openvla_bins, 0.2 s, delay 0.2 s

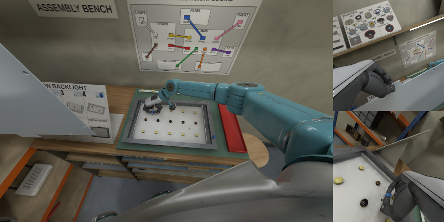R -81 9 717, -6 61 79, -99 -11 0, 2, tips 18 33 107, 20 57 109, 7 44 68. L -449 -108 149, 40 45 80, 0 87 -49, 0, tips 16 -41 124, 21 -52 125, 4 -52 124. Base. Head -20 52. Camera 619, 0 -62 -79

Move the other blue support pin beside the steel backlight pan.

163 124 128 128 128 128 0 128 131 127 129 126 127 128 128 127 128 128 128 128 128 128 0 128 128 128 128 128 128 128 128 128 128 128 128 128 128
